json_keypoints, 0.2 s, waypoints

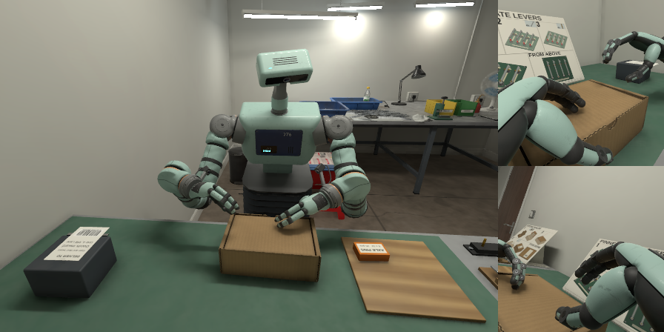R 628 -110 118, 18 77 -61, 69 34 64, 43, tips 13 12 104, 17 67 105, 4 67 105. L 585 20 76, -12 -77 -62, -91 34 -25, 60, tips 15 -4 104, 18 -75 105, 4 -78 106. Base. Camera 1143 -4 449, -92 -11 -38, -11 99 -1
{"right": {"points": [606.5, -202.9, 191.4, 606.8, -121.1, 98.2, 649.8, -99.6, 138.3], "thumb": [13.1, 12.2, 104.0], "index": [17.3, 67.2, 105.0], "middle": [3.6, 67.5, 105.2]}, "left": {"points": [599.2, 113.2, 150.7, 549.1, 34.0, 65.7, 621.6, 6.7, 86.2], "thumb": [14.8, -3.5, 104.4], "index": [18.1, -74.9, 105.3], "middle": [3.9, -77.6, 105.7]}, "base": [0.0, 0.0, 0.000]}

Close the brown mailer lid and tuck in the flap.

{"right": {"points": [606.0, -208.8, 194.7, 609.6, -125.3, 104.6, 645.9, -107.1, 138.4], "thumb": [13.1, 17.2, 104.0], "index": [17.3, 59.2, 105.0], "middle": [3.6, 62.5, 105.2]}, "left": {"points": [600.5, 114.7, 154.3, 551.5, 35.2, 70.0, 620.0, 9.3, 88.4], "thumb": [14.7, -3.8, 104.4], "index": [18.0, -74.3, 105.2], "middle": [1.9, -68.6, 104.7]}}
